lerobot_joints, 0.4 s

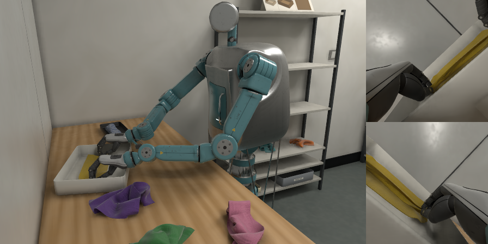R joints 56 13 -81 68 -26 -63 99, 655 -87 27, 57 -9 -81, 80 -12 58, 0, tips 16 43 122, 20 57 125, 5 55 124. L joints 32 8 -22 71 -11 -20 28, 675 149 27, 57 -8 -81, -80 12 -58, 0, tips 16 -44 122, 19 -57 125, 4 -56 124. Torso joints 296. Base. Camera 596 1167 532, -24 -93 -29, -97 25 -2
{"right_j1.pos": 55.8, "right_j2.pos": 13.1, "right_j3.pos": -80.9, "right_j4.pos": 68.1, "right_j5.pos": -26.1, "right_j6.pos": -62.6, "right_j7.pos": 99.0, "right_grip.pos": 0, "right_thumb_x.pos": 16.2, "right_thumb_y.pos": 43.5, "right_thumb_z.pos": 122.2, "right_index_x.pos": 20.2, "right_index_y.pos": 56.5, "right_index_z.pos": 125.1, "right_middle_x.pos": 4.7, "right_middle_y.pos": 54.5, "right_middle_z.pos": 123.9, "left_j1.pos": 31.5, "left_j2.pos": 8.2, "left_j3.pos": -22.4, "left_j4.pos": 70.8, "left_j5.pos": -11.2, "left_j6.pos": -20.2, "left_j7.pos": 28.3, "left_grip.pos": 0, "left_thumb_x.pos": 15.9, "left_thumb_y.pos": -43.5, "left_thumb_z.pos": 122.2, "left_index_x.pos": 19.2, "left_index_y.pos": -57.4, "left_index_z.pos": 125.1, "left_middle_x.pos": 3.8, "left_middle_y.pos": -55.8, "left_middle_z.pos": 123.6, "t1.pos": 296.0, "forward.pos": 0.0, "left.pos": 0.0, "turn_left.pos": 0.0}

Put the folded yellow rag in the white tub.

{"right_j1.pos": 54.2, "right_j2.pos": 13.1, "right_j3.pos": -81.9, "right_j4.pos": 68.5, "right_j5.pos": -30.7, "right_j6.pos": -64.2, "right_j7.pos": 101.8, "right_grip.pos": 0, "right_thumb_x.pos": 17.7, "right_thumb_y.pos": 61.8, "right_thumb_z.pos": 113.8, "right_index_x.pos": 19.7, "right_index_y.pos": 40.5, "right_index_z.pos": 118.4, "right_middle_x.pos": 4.6, "right_middle_y.pos": 49.0, "right_middle_z.pos": 121.3, "left_j1.pos": 28.4, "left_j2.pos": 6.7, "left_j3.pos": -19.5, "left_j4.pos": 71.5, "left_j5.pos": -15.1, "left_j6.pos": -15.9, "left_j7.pos": 28.5, "left_grip.pos": 0, "left_thumb_x.pos": 18.1, "left_thumb_y.pos": -62.4, "left_thumb_z.pos": 113.3, "left_index_x.pos": 19.9, "left_index_y.pos": -41.5, "left_index_z.pos": 118.7, "left_middle_x.pos": 4.6, "left_middle_y.pos": -51.3, "left_middle_z.pos": 121.4, "t1.pos": 296.0, "forward.pos": -0.2, "left.pos": 0.2, "turn_left.pos": 0.0}
